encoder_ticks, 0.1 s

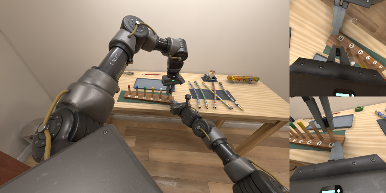R joints 60 -21 -80 49 -10 -14 -122, 593 354 33, 45 83 -33, 88 -47 0, 0. L joints 115 34 -136 78 -64 27 -168, 600 401 79, 0 0 -100, -88 48 0, 13. Torso joints 650. Camera 104 64 535, 49 58 -65, 76 -64 0
2731,1810,1139,2602,1939,1891,661,0,3361,2439,498,2932,1324,2352,141,13,650

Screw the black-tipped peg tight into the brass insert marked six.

2731,1807,1137,2591,1931,1892,663,0,3361,2438,498,2929,1323,2355,140,9,649
